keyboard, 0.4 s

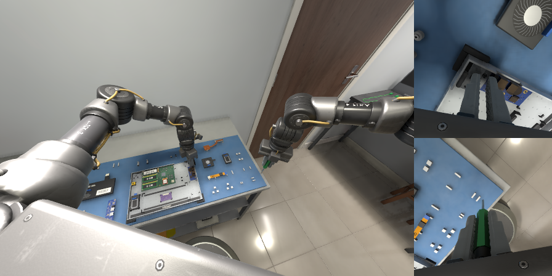R 265 527 324, 0 100 0, 92 0 -39, 16. L -91 652 404, 3 99 -17, 55 -16 -82, 10. Base. Head 14 48. Camera 695, 0 74 67, 100 0 0

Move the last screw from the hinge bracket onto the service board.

R> x16 L> f4 s1
